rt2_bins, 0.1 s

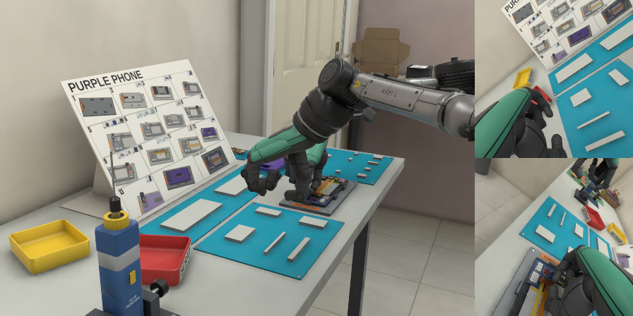R 544 36 867, -1 1 -100, 6 100 1, 0, tips 18 35 106, 19 55 108, 7 44 68, -10 41 61, -21 40 55. L 507 301 960, 0 0 -100, -100 -9 0, 17, tips 17 -24 107, 17 -69 108, 7 -43 74, -10 -41 66, -21 -39 60. Base. Camera 216 945 1263, 46 -83 -31, -87 -49 1

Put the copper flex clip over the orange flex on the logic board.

0 128 128 128 128 128 127 254 128 128 128 128 128 128 128 128 128 128 128 128 128 128 128 128 128 128 128 128 128 209 128 128 128 128 128 128 128 128 128 128 128 128 128 128 128 128 128 128
